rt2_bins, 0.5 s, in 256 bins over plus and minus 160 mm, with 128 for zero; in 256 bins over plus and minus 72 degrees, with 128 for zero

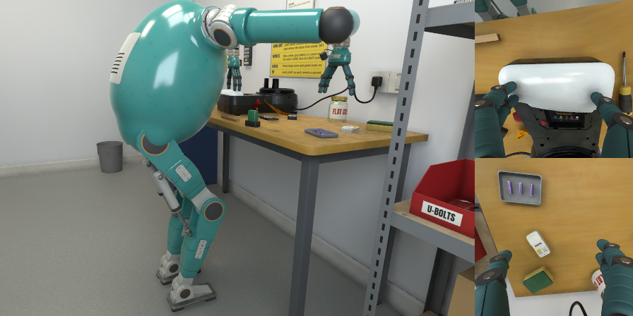R 469 -341 895, 1 0 -100, 9 100 0, 126, tips 0 -75 145, 12 74 146, -12 74 146. L 347 207 880, 1 0 -100, 20 98 1, 114, tips 0 67 145, 12 -65 146, -12 -64 147. Base. Camera -427 -1149 936, 50 83 -26, 86 -51 3

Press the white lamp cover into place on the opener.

0 116 139 130 128 128 144 0 128 128 128 128 128 128 128 128 128 128 128 144 128 128 128 41 128 125 128 128 130 128 128 128 128 128 128 128
